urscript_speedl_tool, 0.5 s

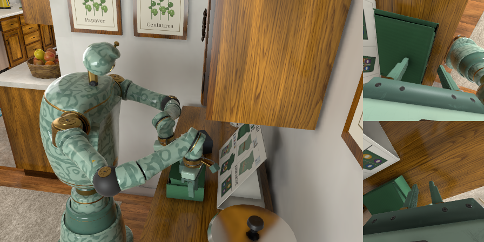R 70 722 839, 7 100 1, -34 3 -94, 29. L -11 765 1041, 18 98 -1, -98 18 13, 75. Base. Camera 859, 2 47 88, 100 -4 0

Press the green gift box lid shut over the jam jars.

speedl(in_tool([0.000, 0.000, 0.000, 0.00, 0.00, 0.00]), a=5) # right
rq_move(189) # right
speedl(in_tool([0.000, 0.006, 0.022, -0.01, 0.00, 0.00]), a=5) # left
rq_move(82) # left
set_base([0.000, 0.000, 0.000])
